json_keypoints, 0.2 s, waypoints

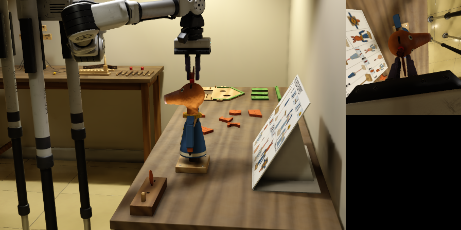R 617 -88 298, 0 2 -100, -100 -3 0, 16. Base. Camera 845 -1643 594, -18 95 -26, 98 18 -2
{"arm": {"points": [616.6, -90.4, 417.8, 634.8, -87.6, 297.8, 598.5, -88.6, 297.8]}, "base": [0.0, 0.0, 0.000]}

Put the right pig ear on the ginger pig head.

{"arm": {"points": [616.5, -91.0, 449.6, 634.7, -88.3, 329.7, 598.4, -89.2, 329.6]}}
